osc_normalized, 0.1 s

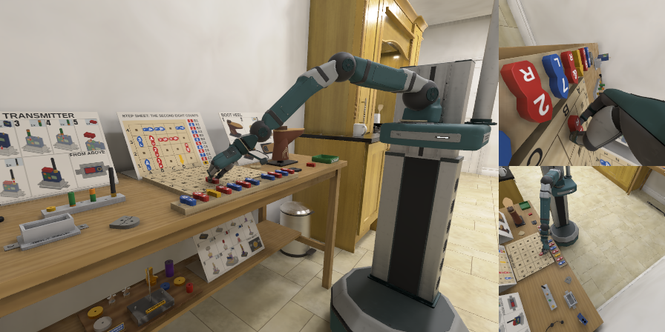R 703 -436 17, 9 -61 -79, 100 8 4, 6, tips 15 32 124, 16 60 126, 7 45 63. Base. Camera 1197 288 250, -66 -72 -21, -74 68 1

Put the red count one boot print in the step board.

[0.000, 0.000, -0.003, 0.000, 0.000, 0.000, 1.00, 0.000, 0.000, 0.000, 0.000, 0.000, 0.000, 0.000, 0.000, 0.000, 0.000, 0.000, 0.000]
